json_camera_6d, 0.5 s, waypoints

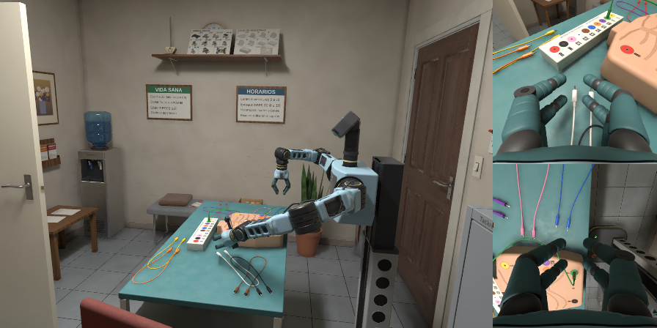R 197 157 1814, -1 96 27, 99 5 -15, 23, tips 18 -20 131, 19 20 131, -19 20 131, -19 -19 131. L -114 350 1421, -51 39 77, 80 -11 58, 23, tips 19 19 131, 19 -20 131, -19 -20 131, -19 19 131. Base. Camera 693, 2 -98 -19
{"right": {"position": [0.197, 0.157, 1.814], "rotation": [0.154, -0.263, 0.952, 0.988, 0.054, -0.145], "gripper": 0.023, "thumb": [0.018, -0.020, 0.131], "index": [0.019, 0.020, 0.131], "middle": [-0.019, 0.020, 0.131], "ring": [-0.019, -0.019, 0.131]}, "left": {"position": [-0.114, 0.350, 1.421], "rotation": [-0.311, -0.915, 0.255, 0.804, -0.110, 0.585], "gripper": 0.023, "thumb": [0.019, 0.019, 0.131], "index": [0.019, -0.020, 0.131], "middle": [-0.019, -0.020, 0.131], "ring": [-0.019, 0.019, 0.131]}, "base": [0.000, 0.000, 0.000]}

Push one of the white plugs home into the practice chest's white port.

{"right": {"position": [0.197, 0.157, 1.814], "rotation": [0.154, -0.265, 0.952, 0.988, 0.053, -0.145], "gripper": 0.023, "thumb": [0.018, -0.020, 0.131], "index": [0.019, 0.020, 0.131], "middle": [-0.019, 0.020, 0.131], "ring": [-0.019, -0.020, 0.131]}, "left": {"position": [-0.117, 0.364, 1.427], "rotation": [-0.291, -0.923, 0.250, 0.807, -0.097, 0.583], "gripper": 0.023, "thumb": [0.019, 0.020, 0.131], "index": [0.019, -0.020, 0.131], "middle": [-0.019, -0.020, 0.131], "ring": [-0.019, 0.020, 0.131]}, "base": [0.000, 0.000, 0.000]}
